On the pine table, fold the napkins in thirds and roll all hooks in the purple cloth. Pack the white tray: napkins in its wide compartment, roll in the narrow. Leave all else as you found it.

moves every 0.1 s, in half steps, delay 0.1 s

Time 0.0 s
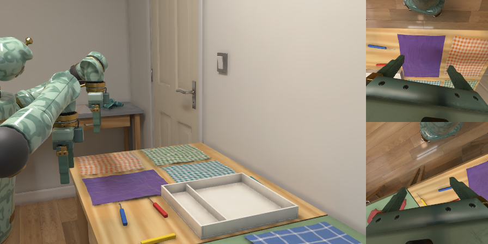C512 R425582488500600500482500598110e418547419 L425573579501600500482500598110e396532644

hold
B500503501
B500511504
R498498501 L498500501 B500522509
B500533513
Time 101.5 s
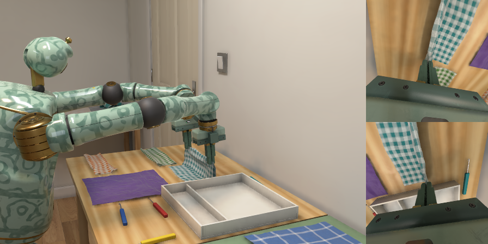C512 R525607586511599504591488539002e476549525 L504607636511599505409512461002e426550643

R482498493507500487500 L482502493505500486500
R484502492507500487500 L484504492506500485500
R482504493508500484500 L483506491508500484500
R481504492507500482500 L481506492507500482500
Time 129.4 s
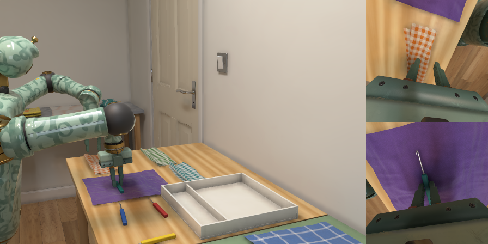C512 R442625577505600502592495539018e455550509 L408607629500600500408500461035e353543673

hold
R497500500500500500508
hold
hold
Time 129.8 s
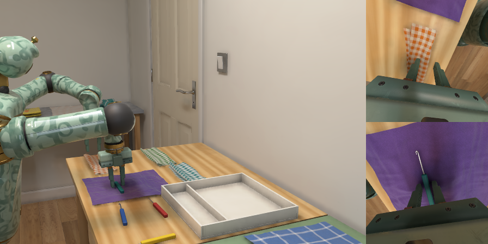C512 R442625577505600502592495539026e455550509 L408607629500600500408500461035e353543673

R500488500
R500474500
R500464500
R499462498
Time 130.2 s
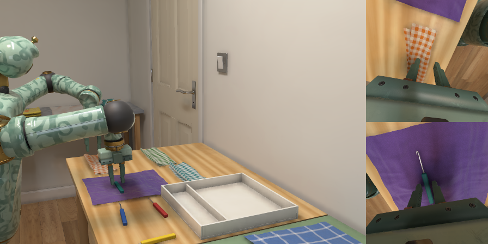C512 R442621577505600502592495539026e455548509 L408607629500600500408500461035e353543673

R501468492
R504480482
R510486467500502500500
R514490449
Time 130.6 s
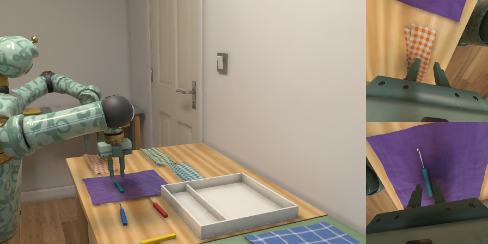C512 R443616574505600502592495539026e455545504 L408607629500600500408500461035e353543673

R519490430498502501500
R522490417498504501503
R523490406500504503500
R524492398498504504500
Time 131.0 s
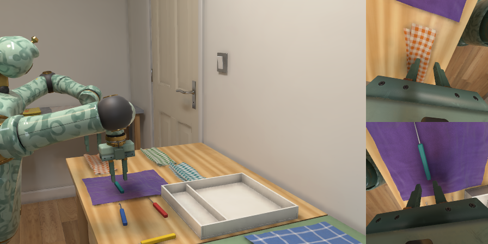C512 R447614557504600502593496537029e456543487 L408607629500600500408500461035e352543674

R528494392497504502500
R528494390497506502500
R528494390
R526494394497504502500
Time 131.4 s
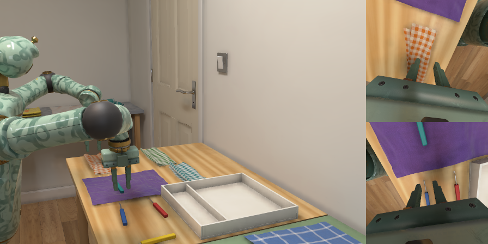C512 R453613534502600502594498534029e452543463 L408607629500600500408500461035e352543674

R524496400497506502500
R521496410
R517498424497504500500
R515498438497504500500
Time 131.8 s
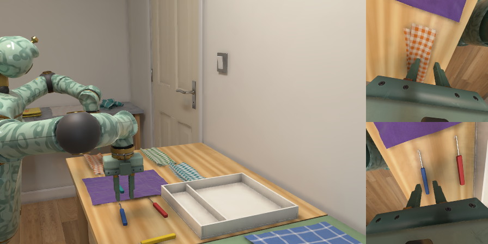C512 R457612515501600501595499531029e443546445 L408607628500600500408500461035e352543674

R512502453
R507510464498502501500
R502518473498504501500
R501526479
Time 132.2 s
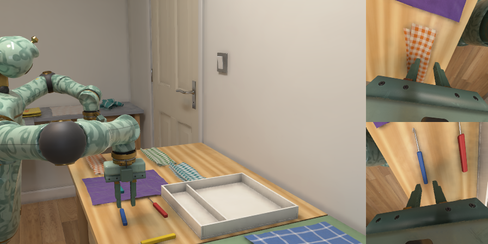C512 R459614507500600500596500529029e439549439 L408607629500600500408500461035e352543674

R500520487
R501508494
hold
hold
R498516501500500500497
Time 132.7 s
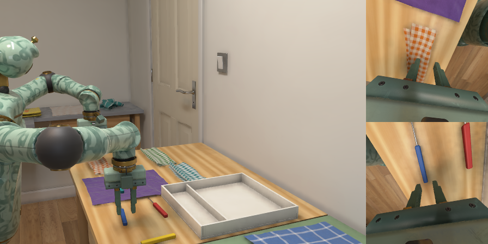C512 R459617505500600500596500528029e438550438 L408607629500600500408500461035e353543673

R496532501
R496536501502502499500e505506506
R496528501
R497520500
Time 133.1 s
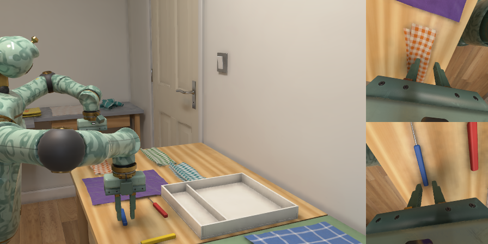C512 R459623506500600500596500527026e439551439 L408607629500600500408500461035e353543673

R497514500
hold
hold
R500498500500500500495
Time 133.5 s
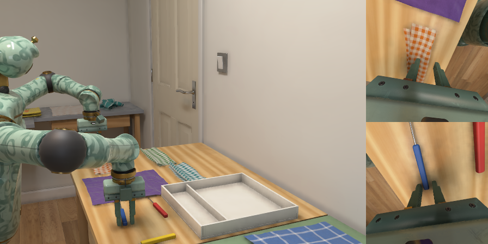C512 R459626506500600500596500527026e439552439 L408607629500600500408500461035e353543673

hold
R499500498500500500495
hold
R497500500500500500496
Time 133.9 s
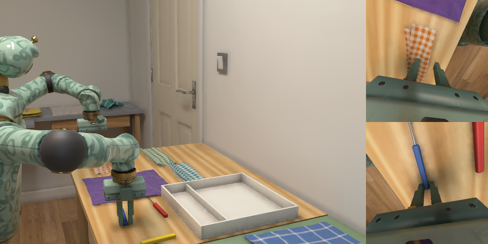C512 R459626506500600500596500527016e439552439 L408607629500600500408500461035e353543673

hold
R500498500500500500496
hold
R500498500500500500496
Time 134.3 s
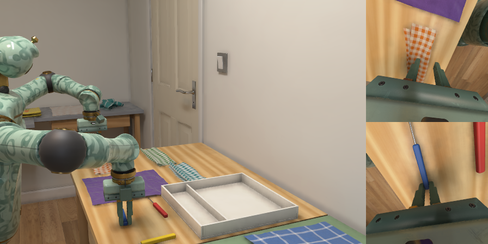C512 R459626506500600500596500527012e439552439 L408607629500600500408500461035e353543673

hold
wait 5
R498482501
R497466502
R496460505
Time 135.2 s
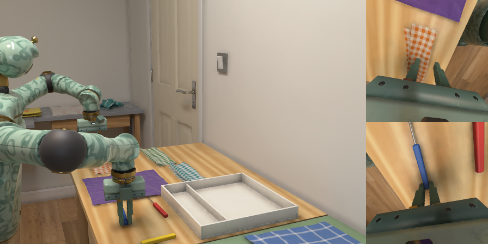C512 R459624506500600501596500527012e439551439 L408607629500600500408500461035e353543673

R496464508
R496470511
R493480513
R491488525
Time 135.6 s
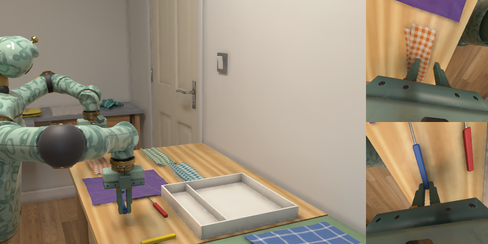C512 R458617508500600500596500527012e439548440 L408607629500600500408500461035e353543673

R488494537500498500500
R484498555500496500500
R481498570500494500500
R479498584500492500500
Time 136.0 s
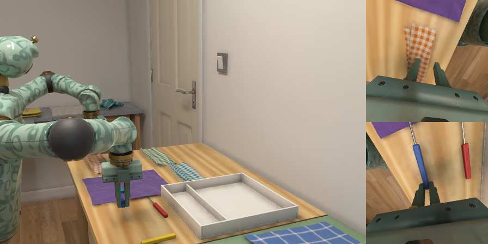C512 R455616517500600500596500529012e446546450 L408607628500600500408500461035e353543673

R477498594502492499500e541486589
R475498598503492500500e536486599
R476498597503492500500
R478498593503492500500
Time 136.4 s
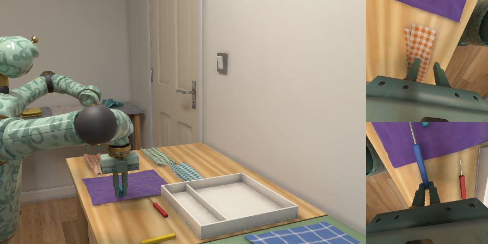C512 R451615537500600499594500535012e454543470 L408607629500600500408500461035e353543673

R481498583503494500500
R484498568502494499500
R488500553500496500500
R491506537
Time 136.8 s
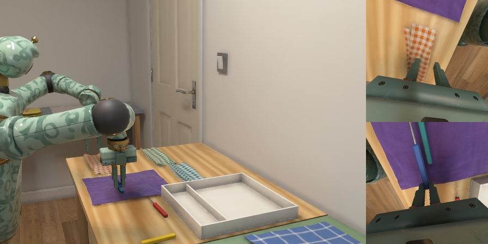C512 R447615553500600500592500539012e456543486 L408607629500600500408500461035e353543673

R494512525501498502500
R495520514
R496524511502498499500
R499518506
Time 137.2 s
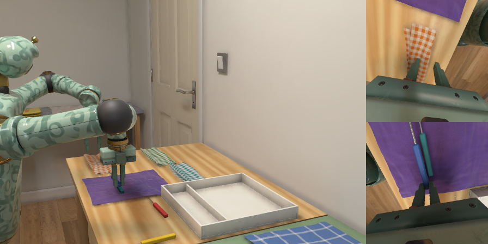C512 R446619558500600500592500540012e457546490 L408607629500600500408500461035e353543673

R498506501
hold
hold
hold
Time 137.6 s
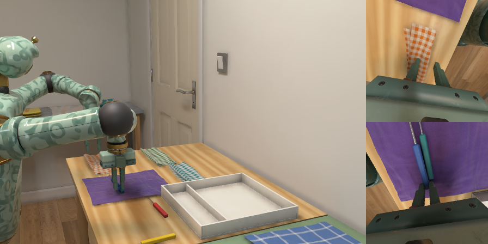C512 R446620559500600500591500540012e457547490 L408607629500600500408500461035e353543673

R500504500
R500508500
R500510500
R500510503500502500500
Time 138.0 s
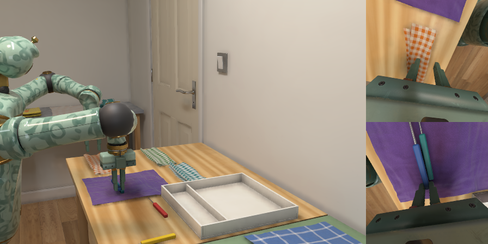C512 R446622559500600500591500540012e457548491 L408607629500600500408500461035e353543673

R500510503
R500510500
R499510498
R499498498
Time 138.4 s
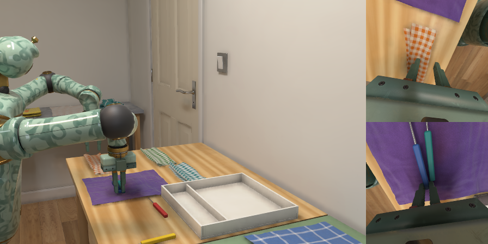C512 R446623559501600501592499540012e457549491 L408607629500600500408500461035e353543673

hold
hold
hold
hold
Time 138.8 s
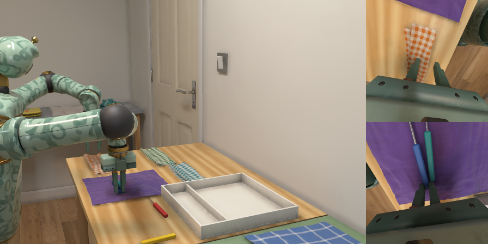C512 R446623559500600500592500540012e457548491 L408607629500600500408500461035e353543674

hold
R500500500500500500510
R500500500500500500503
hold
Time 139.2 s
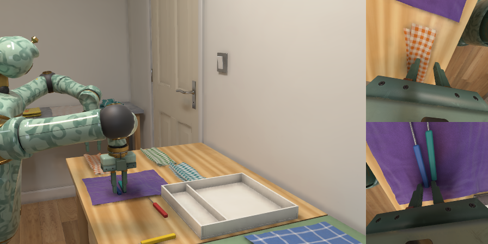C512 R447623559500600500592500540022e457549491 L408607629500600500408500461035e353543674

hold
R497500500500500500507
hold
hold
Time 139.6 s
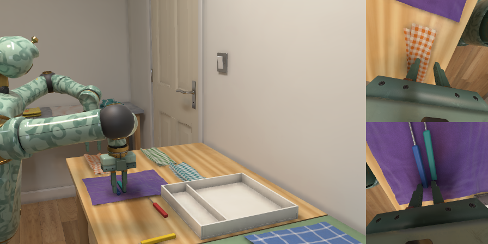C512 R446623559500600500592500540022e457549491 L408607629500600500408500461035e353543674

hold
R500498500
R500488500
R499478498
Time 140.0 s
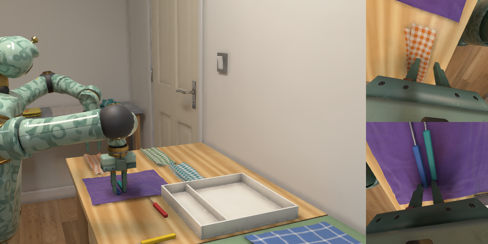C512 R446623559500600500592500540022e457548491 L408607629500600500408500461035e353543674

R499470498
R502468499
R508474494
R516482485500500500503
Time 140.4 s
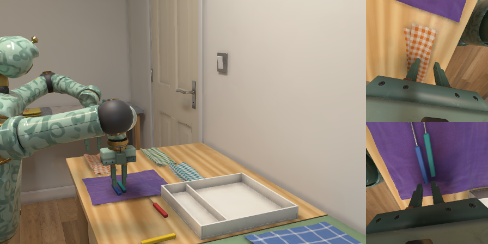C512 R447617559500600500592500540022e457545490 L408607629500600500408500461035e353543673

R532486473
R547488459500498500500
R559490449
R567490443499498498503
